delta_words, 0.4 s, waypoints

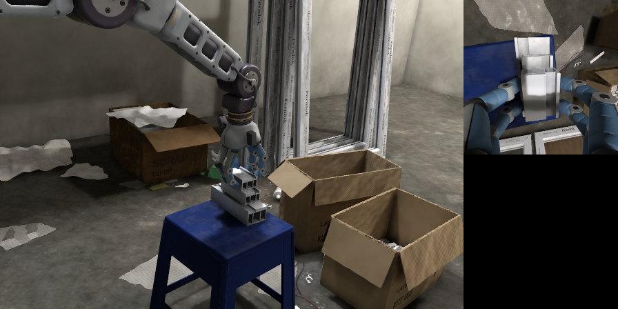R 57 468 1023, 10 99 8, 80 -13 58, 47, tips 18 -32 146, 18 31 146, -18 31 146, -18 -32 146. Camera 854, 3 37 93, 100 -7 0

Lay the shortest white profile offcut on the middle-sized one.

R down 1 open 7t500497500i500503500m500503500r500496500
